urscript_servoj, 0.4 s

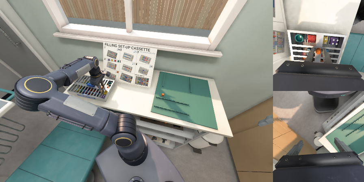R joints -16 13 10 77 -20 99 25, 412 -166 310, 0 0 -100, 0 100 0, 110. L joints -35 -39 -83 99 -54 74 86, 111 605 58, 0 0 -100, -79 -61 0, 28. Torso joints 415. Base. Head 52 52. Camera 18 60 622, 39 49 -78, 78 -62 0
servoj([-0.2777, 0.2229, 0.1828, 1.3397, -0.3570, 1.7343, 0.4282]) # right
rq_move(0) # right
servoj([-0.6126, -0.6854, -1.4492, 1.7314, -0.9406, 1.2838, 1.5064]) # left
rq_move(190) # left
set_torso([0.415])
set_base([0.000, 0.000, 0.0000])
set_head([0.8993, 0.9011])

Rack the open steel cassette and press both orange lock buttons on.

servoj([-0.5470, -0.6061, -1.3266, 1.7346, -0.8502, 1.3403, 1.5252]) # left
